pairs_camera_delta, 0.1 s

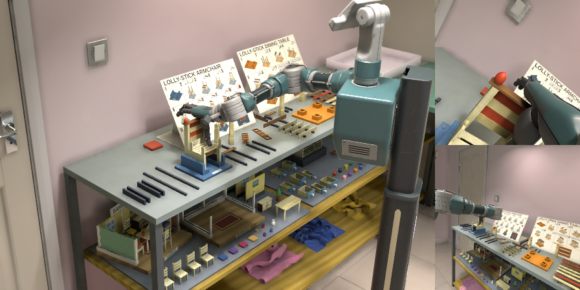R -87 -48 2234, -32 69 65, -66 -65 37, 96, tips 15 -36 106, 21 130 107, 4 130 108, -12 131 104, -31 125 83. Base. Camera 1037, 1 -90 -43

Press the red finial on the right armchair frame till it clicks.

position x=+1 y=+12 z=+7 rotation rx=+0.0 ry=+0.0 rz=+0.0 thumb thumb_x=+0 thumb_y=+0 thumb_z=+0 index index_x=+0 index_y=+0 index_z=+0 middle middle_x=+0 middle_y=-1 middle_z=-1 ring ring_x=+0 ring_y=+0 ring_z=+0 little little_x=+0 little_y=+1 little_z=+0 | base forward=+0 left=+0 turn_left=+0.0
